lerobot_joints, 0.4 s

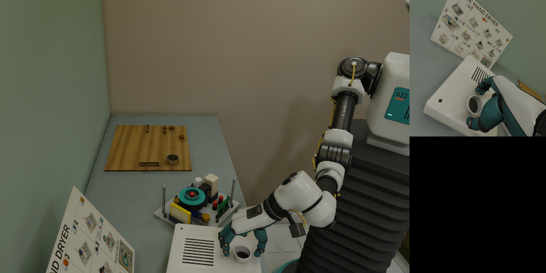R joints 48 -9 53 -40 -84 64, 641 -234 134, 0 0 -100, 50 -87 0, 61, tips 15 9 124, 24 85 125, 6 85 125, -10 41 66, -21 39 60. Torso joints 433. Base. Camera 1185 -46 761, -75 -45 -48, -55 83 8
{"j1.pos": 48.0, "j2.pos": -9.0, "j3.pos": 52.7, "j4.pos": -39.6, "j5.pos": -84.5, "j6.pos": 64.0, "grip.pos": 63, "thumb_x.pos": 15.0, "thumb_y.pos": 9.2, "thumb_z.pos": 124.0, "index_x.pos": 23.5, "index_y.pos": 84.8, "index_z.pos": 125.4, "middle_x.pos": 6.0, "middle_y.pos": 84.7, "middle_z.pos": 125.1, "ring_x.pos": -9.6, "ring_y.pos": 40.6, "ring_z.pos": 66.4, "little_x.pos": -21.2, "little_y.pos": 38.6, "little_z.pos": 59.9, "t1.pos": 433.4, "forward.pos": 0.0, "left.pos": 0.0, "turn_left.pos": 0.0}

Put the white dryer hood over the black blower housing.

{"j1.pos": 47.7, "j2.pos": -8.9, "j3.pos": 52.0, "j4.pos": -39.7, "j5.pos": -83.6, "j6.pos": 64.7, "grip.pos": 63, "thumb_x.pos": 15.0, "thumb_y.pos": 9.3, "thumb_z.pos": 124.0, "index_x.pos": 23.5, "index_y.pos": 85.1, "index_z.pos": 125.3, "middle_x.pos": 6.0, "middle_y.pos": 84.5, "middle_z.pos": 125.1, "ring_x.pos": -9.7, "ring_y.pos": 40.7, "ring_z.pos": 66.5, "little_x.pos": -21.0, "little_y.pos": 38.6, "little_z.pos": 60.0, "t1.pos": 433.4, "forward.pos": 0.0, "left.pos": 0.1, "turn_left.pos": 0.0}
